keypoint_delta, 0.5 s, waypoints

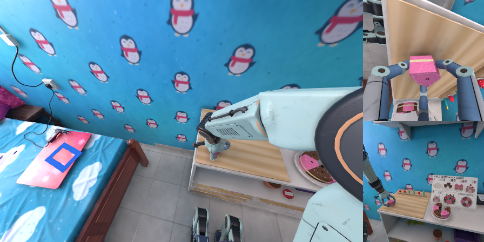R 182 567 286, 33 94 13, 39 -26 88, 57, tips 0 -36 147, 32 18 147, -31 18 147. Base. Camera 615, 0 77 64, 100 0 0

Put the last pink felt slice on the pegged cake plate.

R684431483498498520422518505t500503499i496498499m503498500 B500500500
